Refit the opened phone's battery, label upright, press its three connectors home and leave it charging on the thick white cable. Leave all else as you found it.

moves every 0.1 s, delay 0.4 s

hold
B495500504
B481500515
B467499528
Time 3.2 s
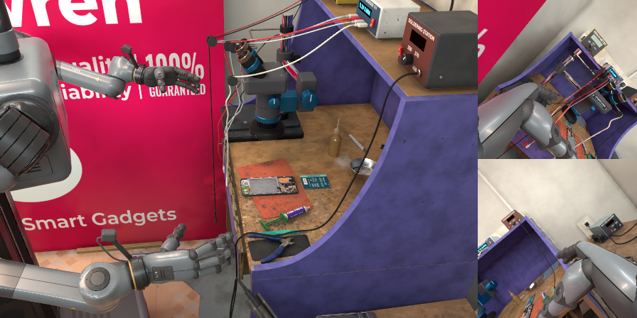C536 R478666409551510585586484451096t517487622i529606624m506607625r482607621e347663395 L452651551558511419419494442096t517513622i529394624m506393625r482393621e317633572

L494497499 B460499535
R496498499 B464499531
B477499518
hold
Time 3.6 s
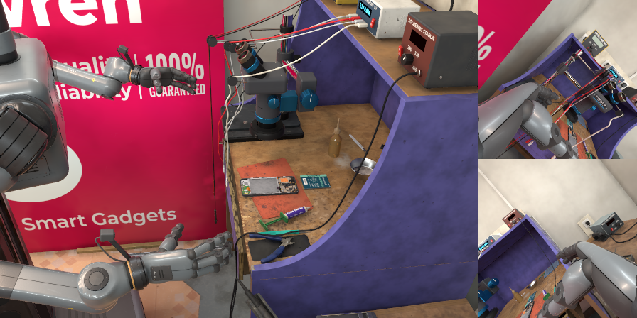C536 R474666412547510587588484454096t517487622i529606623m506607625r482607621e343663391 L443651552561511421421494439096t517513622i529394623m506393625r482393621e306633568

L506503501
hold
hold
hold
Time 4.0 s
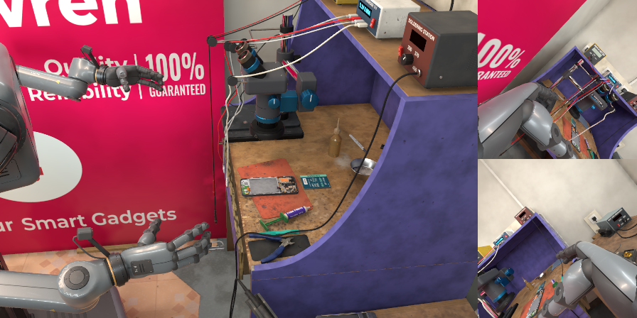C536 R465665414542510590590483460096t517487622i529606623m506607625r482607621e338663387 L424650553566510426426495433096t517513622i529394623m506393625r482393621e289633560

hold
hold
hold
R500505500e500505500 L500505500e500505500
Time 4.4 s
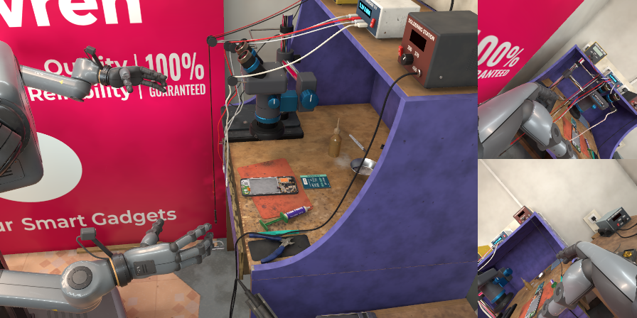C536 R466665414542510590590484460096t517487622i529606623m506607625r482607621e337663387 L426651553565510425425494434096t517513622i529394623m506393625r482393621e290633560

R500513500e500513500 L499513500e500513500
R500520500e500520501 L500520500e500520500
R500525500e500522502 L501525500e500524500
R500525500e500522502 L500525500e501524499
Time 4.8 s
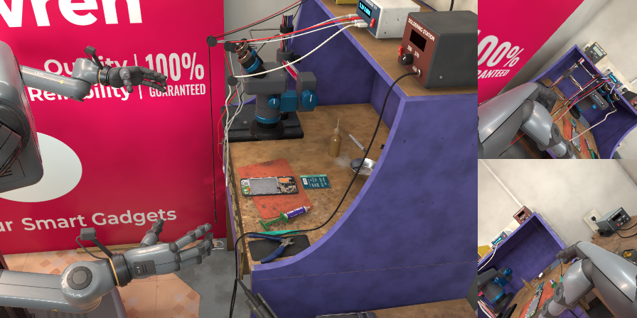C536 R466667414542510590590484460096t517487622i529606623m506607625r482607621e337664387 L426652553565511425425494434096t517513622i529394623m506393625r482393621e290634560

R500522500e500521500 L500522500e500521500
R500515500e500519497 L500515500e499517501
R500507500e499512496 L500507500e499510501
Re500504498
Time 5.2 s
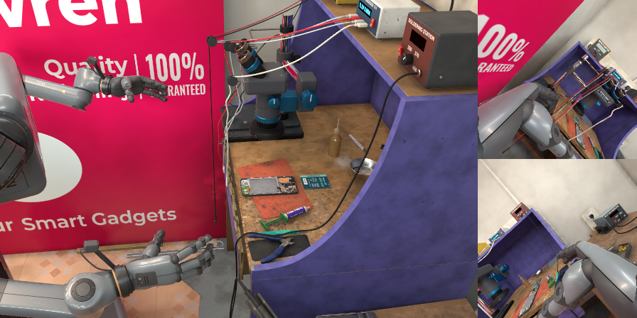C536 R466675414542510590590484460096t517487622i529606623m506607625r482607621e338670387 L426661553565511425425494434096t517513622i529394623m506393625r482393621e290641560

hold
hold
L500500500
hold
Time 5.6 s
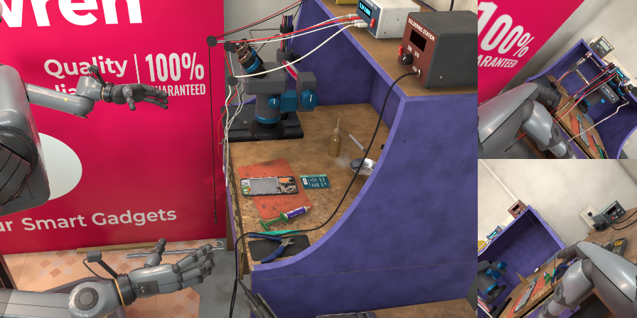C536 R466681414542510590590484460096t517487622i529606623m506607625r482607621e337678387 L426666553565511425425494434096t517513622i529394623m506393625r482393621e290648560

hold
L501502499502500500500
L503504498504500500500
L505505498506500500500
L506506498509500499500
L507509497511500499500
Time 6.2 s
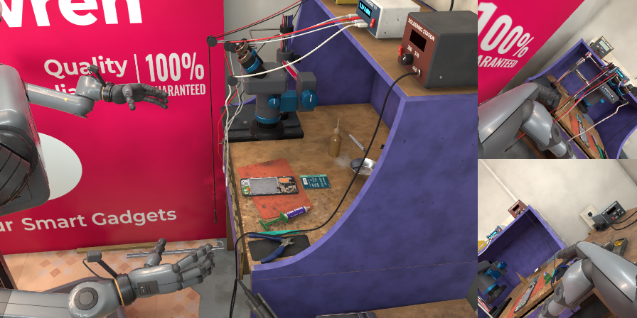C536 R466681414542510590590484460096t517487622i529606623m506607625r482607621e337678387 L426666553565511425425494434096t517513622i529394623m506393625r482393621e290648560

L508510495513501500500e506506503
L510511494515501500500e509505505
L512514492517501500500e511508505
L513515491518502500500
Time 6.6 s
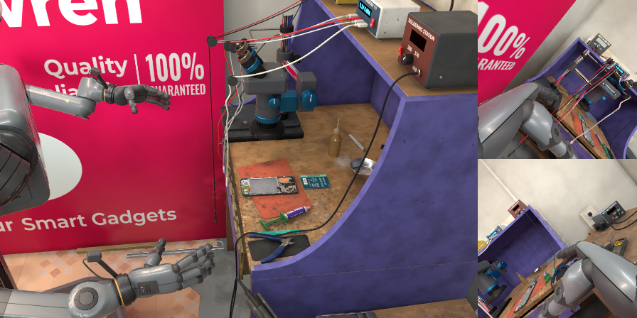C536 R466681414542510590590484460096t517487622i529606623m506607625r482607621e337678387 L429669552566518427425503434096t517513622i529394623m506393625r482393621e292652560

L513516490521503501500
L514518489523504501500
L516519487525505501500
L516520484526507502500e519512506
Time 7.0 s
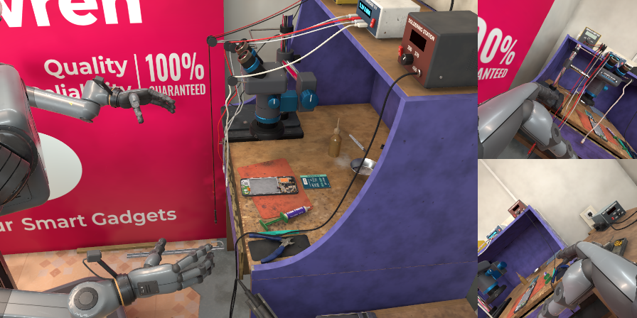C536 R466681414542510590590484460096t517487622i529606623m506607625r482607621e337678387 L433675549565534432424518437096t517513622i529394623m506393625r482393621e296655562

L516520483528509502500e520513505
L515521480530511502500e523512506
L515521480532512502500e524510507
L514521479534514502500e527509507
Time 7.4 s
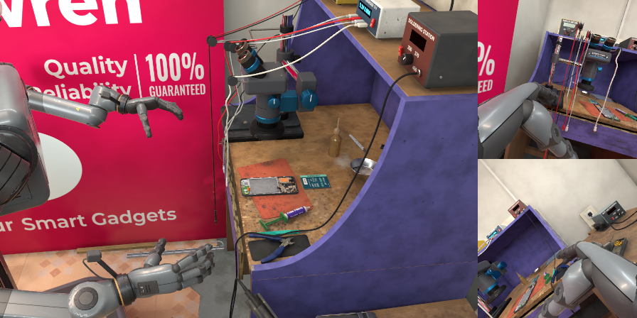C536 R466681414542510590590484460096t517487622i529606623m506607625r482607621e337678387 L440683544560557444420537452096t517513622i529394623m506393625r482393621e304660565

L513520478534516502500e528507507
L512519478535518502500e530506507
L511517478537520502500e531505507
L509516478538523502500e532503507
